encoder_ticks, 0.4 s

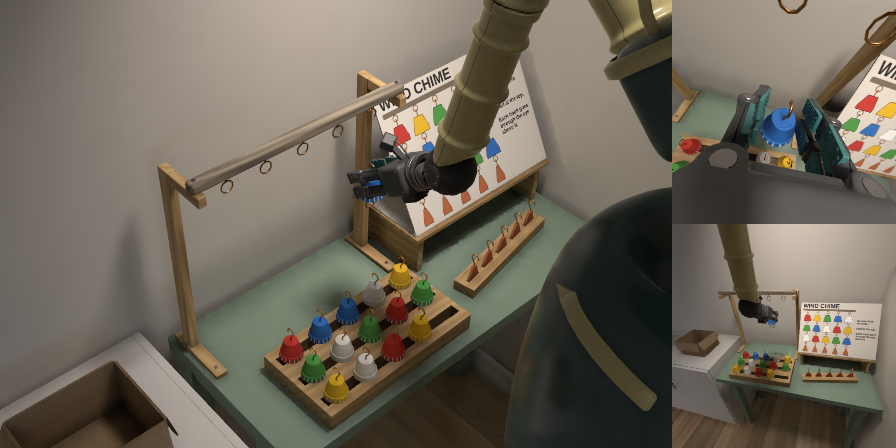R joints 133 -1 10 124 5 46 -9, 770 -117 346, 81 10 -57, 12 -99 0, 44. Torso joints 827. Camera -308 685 1403, 63 -42 -66, -55 -83 1
3563,2034,2157,3457,2110,2567,1950,44,827

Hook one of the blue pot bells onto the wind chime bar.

3615,2010,2172,3424,2148,2489,1945,36,826
